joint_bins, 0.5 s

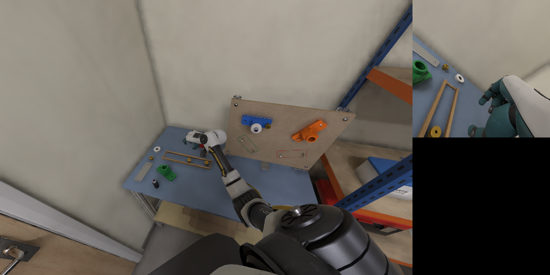R joints 22 15 92 44 -60 -42, 608 -244 963, 41 8 -91, 72 58 37, 24, tips 15 20 124, 15 73 125, 6 43 74, -10 40 66, -21 39 60. Torso joints 434. Base. Head -30 42. Camera 70 -46 1544, 64 -37 -67, -50 -87 0

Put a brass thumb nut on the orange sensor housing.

129 128 126 128 128 127 63 128 128 128 128 128 128 128 128 128 128 128 128 128 128 128 128 136 128 136 128 128
